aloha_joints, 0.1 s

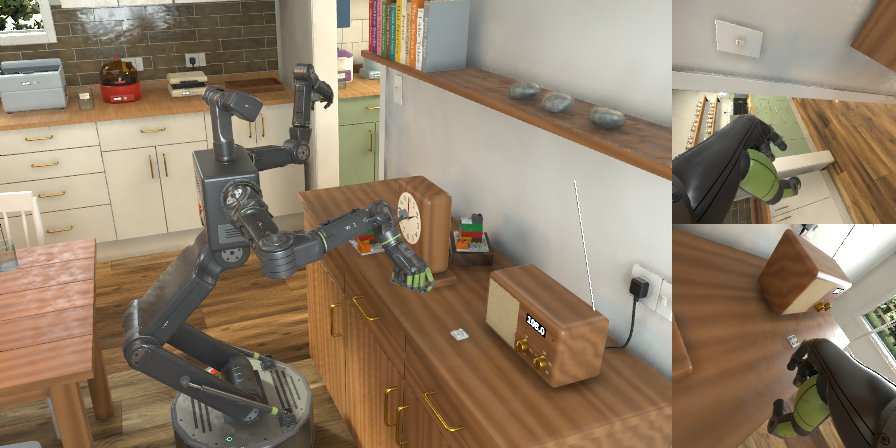R joints 127 90 -121 110 56 -88 73, 407 -540 64, -3 -3 -100, 57 -82 1, 27, tips 16 17 106, 16 76 107, 6 43 74, -10 40 66, -21 39 59. L joints 79 24 12 87 -22 -114 -54, 481 539 303, -8 61 -79, -99 -12 1, 26, tips 15 -18 124, 15 -75 126, 7 -43 74, -10 -40 66, -22 -39 59. Torso joints 333. Base. Camera -191 -1800 888, 27 87 -41, 95 -31 -2
[1.377, 0.419, 0.206, 1.515, -0.391, -1.995, -0.951, 0.27, 0.015, -0.018, 0.124, 0.015, -0.075, 0.126, 0.007, -0.043, 0.074, -0.010, -0.040, 0.066, -0.022, -0.039, 0.059, 2.220, 1.573, -2.107, 1.918, 0.970, -1.530, 1.282, 0.28, 0.016, 0.017, 0.106, 0.016, 0.076, 0.107, 0.006, 0.043, 0.074, -0.010, 0.040, 0.066, -0.021, 0.039, 0.059, 0.333, 0.000, 0.000, 0.000]

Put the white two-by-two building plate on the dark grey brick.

[1.377, 0.418, 0.205, 1.515, -0.392, -1.994, -0.950, 0.27, 0.015, -0.018, 0.124, 0.015, -0.075, 0.126, 0.007, -0.043, 0.074, -0.010, -0.040, 0.066, -0.021, -0.039, 0.059, 2.152, 1.507, -2.103, 1.660, 0.997, -1.437, 1.306, 0.28, 0.016, 0.018, 0.106, 0.016, 0.076, 0.107, 0.006, 0.043, 0.074, -0.010, 0.041, 0.066, -0.021, 0.039, 0.060, 0.333, 0.000, 0.000, 0.000]
